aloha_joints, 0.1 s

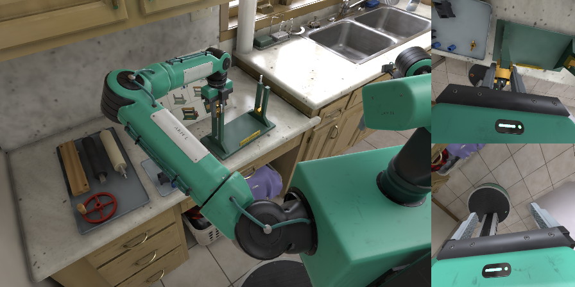R joints 104 63 -76 137 -67 103 -103, 364 -252 279, 0 0 -100, 0 -100 0, 110. L joints 117 37 -120 94 113 -77 76, 616 218 200, -4 -2 -100, 47 -88 0, 29. Torso joints 589. Base. Camera -145 378 856, 67 -13 -73, -20 -98 0
[2.047, 0.654, -2.102, 1.642, 1.978, -1.345, 1.326, 0.26, 1.807, 1.100, -1.334, 2.389, -1.164, 1.790, -1.793, 1.00, 0.589, 0.000, 0.000, 0.000]

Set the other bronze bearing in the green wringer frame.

[1.994, 0.654, -2.069, 1.558, 2.080, -1.405, 1.243, 0.24, 1.807, 1.099, -1.334, 2.388, -1.164, 1.790, -1.793, 1.00, 0.590, 0.000, 0.000, 0.000]
